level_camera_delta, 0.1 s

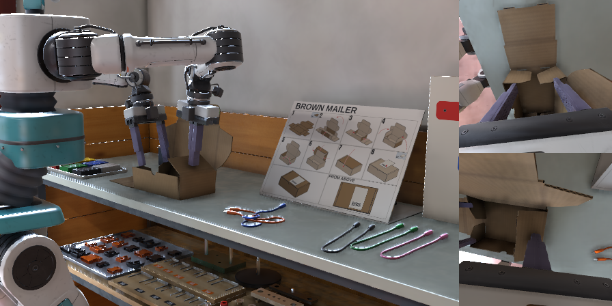R -101 291 1639, -9 99 8, 69 12 -71, 0. L -231 312 1773, 20 96 -19, 68 1 74, 87. Base. Camera 393, 0 16 99, 100 0 0

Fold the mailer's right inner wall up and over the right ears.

R511504490500500500540 L494517498500500501482
